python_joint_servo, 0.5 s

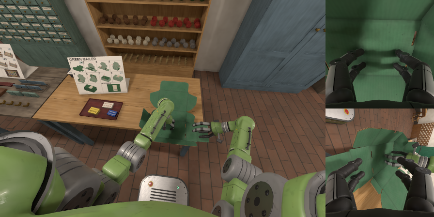R joints 27 -17 76 17 94 -129 -71, 442 -178 91, 1 81 -58, 0 58 81, 80, tips 18 -48 147, 18 48 147, -18 48 147, -18 -47 147. L joints -21 -2 45 50 37 -113 -32, 491 36 17, 0 0 -100, 1 100 0, 70, tips 18 43 146, 18 -43 146, -18 -42 146, -18 43 146. Torso joints 752. Base. Camera 102 8 808, 56 7 -82, 12 -99 0
right.servo_j([0.473, -0.292, 1.329, 0.303, 1.649, -2.247, -1.237])
right.gripper.move(0.080)
right.move_thumb(0.018, -0.048, 0.147)
right.move_index(0.018, 0.048, 0.147)
right.move_middle(-0.018, 0.048, 0.147)
right.move_ring(-0.018, -0.047, 0.147)
left.servo_j([-0.373, -0.043, 0.787, 0.873, 0.649, -1.971, -0.565])
left.gripper.move(0.070)
left.move_thumb(0.018, 0.043, 0.146)
left.move_index(0.018, -0.043, 0.146)
left.move_middle(-0.018, -0.042, 0.146)
left.move_ring(-0.018, 0.043, 0.146)
torso.move(0.752)
base.move(0.000, 0.000, 0.000)

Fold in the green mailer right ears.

right.servo_j([0.526, -0.499, 1.417, 0.331, 1.657, -2.421, -1.332])
right.move_ring(-0.018, -0.048, 0.147)
left.servo_j([-0.373, -0.037, 0.773, 0.865, 0.642, -1.959, -0.570])
left.gripper.move(0.074)
left.move_index(0.018, -0.047, 0.147)
left.move_middle(-0.018, -0.043, 0.147)
left.move_ring(-0.018, 0.042, 0.147)
